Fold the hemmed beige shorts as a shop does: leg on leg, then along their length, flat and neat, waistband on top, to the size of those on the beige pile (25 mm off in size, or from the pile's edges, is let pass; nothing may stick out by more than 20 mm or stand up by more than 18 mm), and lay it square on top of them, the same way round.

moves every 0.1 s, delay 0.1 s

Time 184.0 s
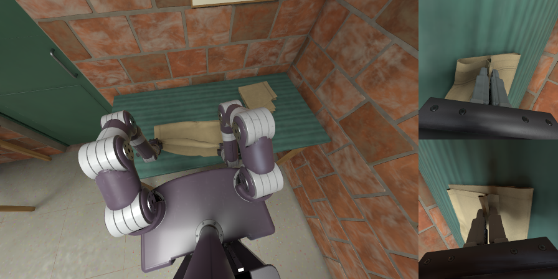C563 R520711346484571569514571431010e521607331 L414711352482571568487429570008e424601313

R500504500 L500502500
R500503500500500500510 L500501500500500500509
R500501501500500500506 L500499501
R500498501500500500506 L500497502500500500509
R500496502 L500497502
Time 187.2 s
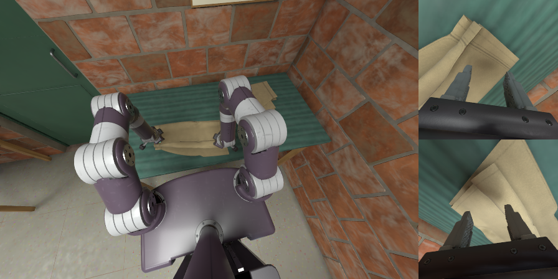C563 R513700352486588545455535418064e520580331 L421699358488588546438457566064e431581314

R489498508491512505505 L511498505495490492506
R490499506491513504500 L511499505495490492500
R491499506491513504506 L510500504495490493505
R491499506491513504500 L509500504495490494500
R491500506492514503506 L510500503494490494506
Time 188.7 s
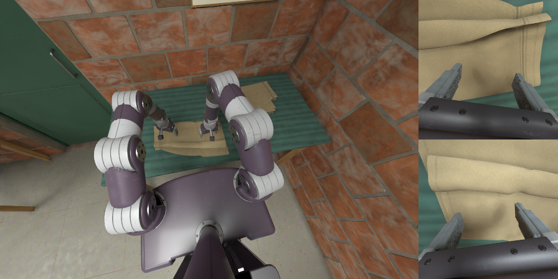C563 R499704362495599510406499467092e512579335 L435703364498599512403496522092e440585321

R498506501494514498500 L502507500494489498500
R498508500494515498500 L502509500494489499500
R498510500495513499500 L502510500495490499500
R499512500497507499500 L502511500497494499500
R499512500 L501512500499498500500
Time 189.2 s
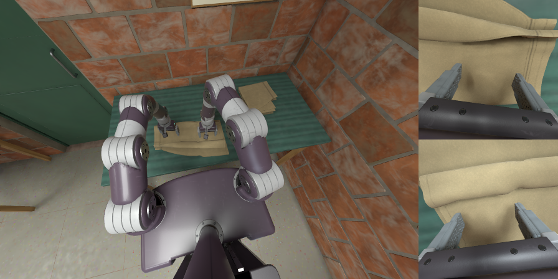C563 R498709363500600500400500491092e510585337 L436708365500600500400500503092e441592324

R499513500 L501514499
R500512499 L501512499
L501506499
hold
hold
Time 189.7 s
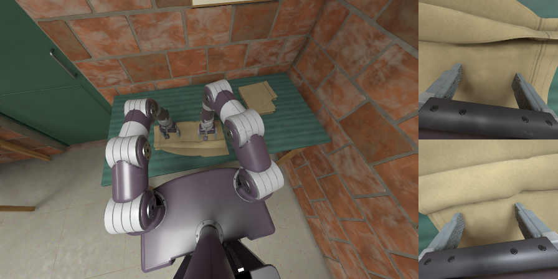C563 R498714363501600500400500492092e509591339 L437713365500600500400500503092e441598325

hold
R500501500 L500501499
R500503500 L500503499
R500505500 L500504498
R500505499 L500504497
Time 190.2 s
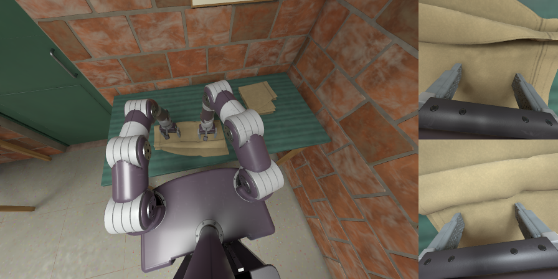C563 R498715363500600500400500492092e509592339 L436714365500600500400500503092e441599325

R501505498 L500505497
R501505499 L500505497
R500505500 L500504497
R500504499 L500503498
R500502499 L501502499
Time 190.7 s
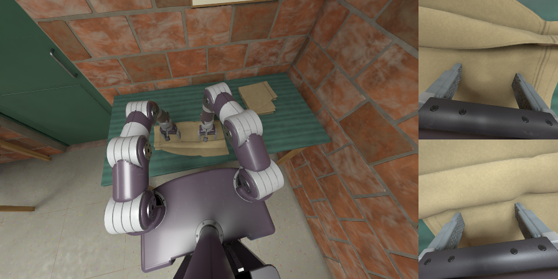C563 R498718363500600500400500492092e508595340 L436717364500600500400500503092e441601325

hold
hold
R500500499 L500499499
R500498499 L500497498
R500498497 L500498496
R500498495 L500498495
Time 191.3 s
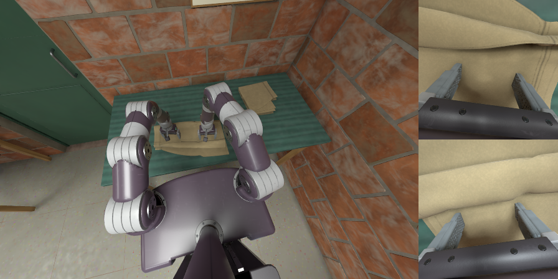C563 R498718363500600500400500492092e508595339 L436717364500600500400500503092e441601325

R501499493 L500498493
R501499491 L500499491
R501499490 L500499491
R501500490 L500499490
R501500489 L500499489
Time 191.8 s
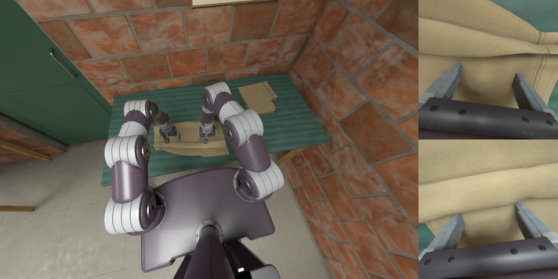C563 R498718359500600500400500492092e508593338 L436717360500600500400500503092e440599325

R501499489 L500500489
R501499488 L500499489
R501500488 L500499488
R501500488 L500499488
R501499488 L499500488
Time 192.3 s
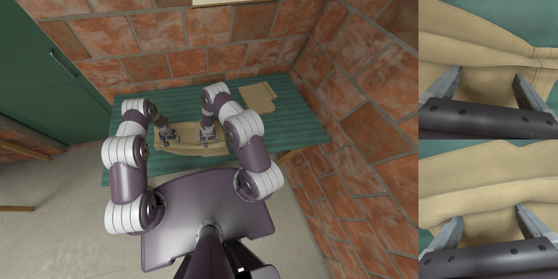C563 R499718353500600500400500492092e507592337 L436717354500600500400500503092e440596324

R501500488 L499499488
R501500488 L500499488
R501500489 L500500489
R501500490 L500499490
R501499490 L500499490
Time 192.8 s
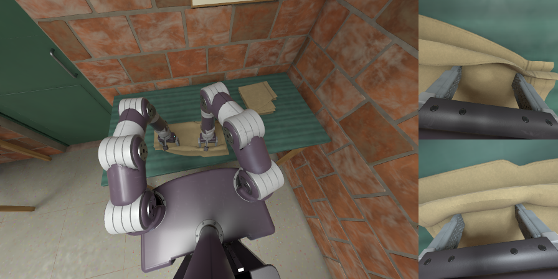C563 R499718348500600500400500492092e506591335 L436717349500600500400500503092e439594322

R501499491 L500500491
R501500492 L500500493
R500500494 L500499494
hold
hold
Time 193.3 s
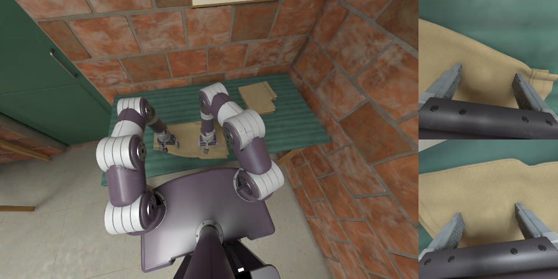C563 R499718344500600500400500492092e505591334 L436717345500600500400500503092e439593322

R501500499
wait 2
R500493498 L501492499
R500488498 L501485499
R501488499 L501484499
R501490500 L500487499
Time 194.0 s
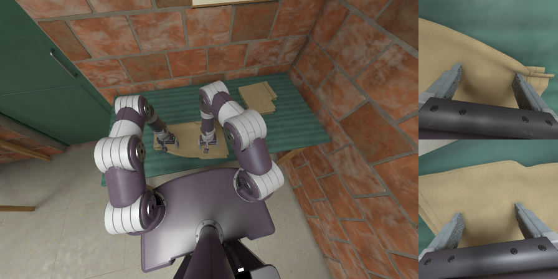C563 R499715344500600500400500492092e505588333 L436713345500600500400500503092e439590321

R501493503 L499491499500499500500
R501495509 L498495500500498500500
R502496518500499500500 L495496501500498500500
R502496526 L493496502500498500500
R503497530500499500500 L492497503500498500500
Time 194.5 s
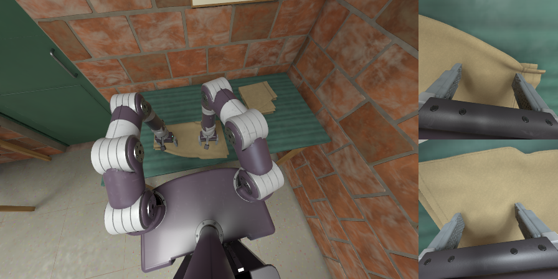C563 R500712350500600500400500491092e507586334 L434709345500600500400500500092e439587320

R504498533500499500500 L492498502500497500500
R504498531500499500500 L492498502
R503498528501499500500 L493498502500498500500
R503499528501499500500 L493499502500497500500
R502500528 L492500501500497500500
